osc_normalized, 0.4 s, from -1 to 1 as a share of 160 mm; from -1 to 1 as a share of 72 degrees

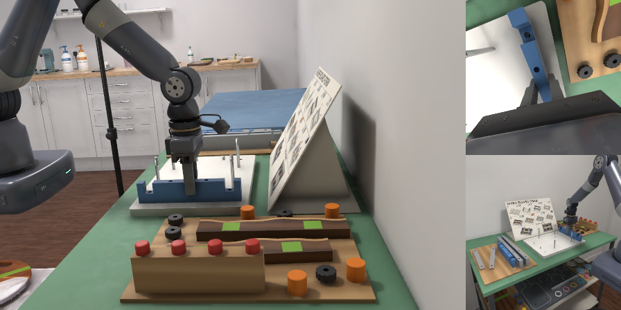R 536 -56 55, 0 0 -100, 0 -100 0, 24. Base. Camera 736 -913 379, -12 95 -28, 99 10 -7

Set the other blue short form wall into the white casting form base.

[0.002, -0.005, 0.025, 0.000, 0.000, 0.000, 0.37, 0.000, 0.000, 0.000]
